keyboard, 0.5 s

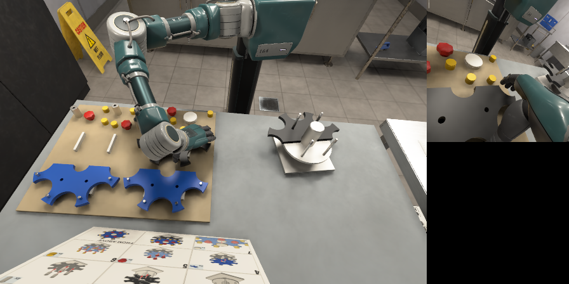R -54 575 399, -2 99 13, 65 -9 75, 96, tips 15 -21 118, 21 115 119, 4 115 121, -13 116 117, -28 113 96. Base. Camera 611, 3 81 59, 100 -4 0

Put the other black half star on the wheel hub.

> f3 index 0 -25 6 middle 0 -22 4 ring 1 -24 6
